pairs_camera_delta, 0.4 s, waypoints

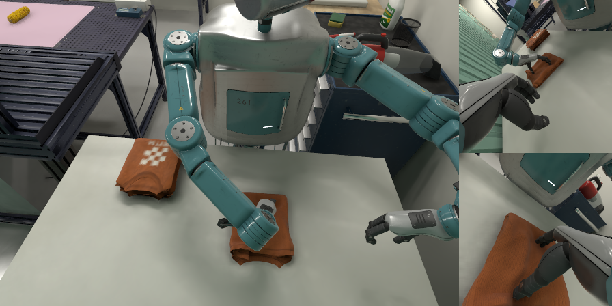R 91 211 775, -1 64 77, 44 -69 58, 96, tips 15 -12 123, 21 106 124, 4 107 125. L 370 201 618, -1 64 77, 99 11 -8, 42, tips 15 -18 125, 22 -76 125, 4 -75 125. Base. Camera 751, 1 -64 -77

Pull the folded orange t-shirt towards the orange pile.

R: position x=-2 y=+3 z=+0 rotation rx=-0.3 ry=+8.7 rz=+10.9 grip=-1 thumb thumb_x=+0 thumb_y=+0 thumb_z=+1 index index_x=+0 index_y=+0 index_z=+1 middle middle_x=+0 middle_y=+0 middle_z=+0 | L: position x=+0 y=+0 z=+0 grip=-1 thumb thumb_x=+0 thumb_y=+0 thumb_z=-1 middle middle_x=+0 middle_y=+0 middle_z=+0 | base forward=+0 left=+0 turn_left=+0.0
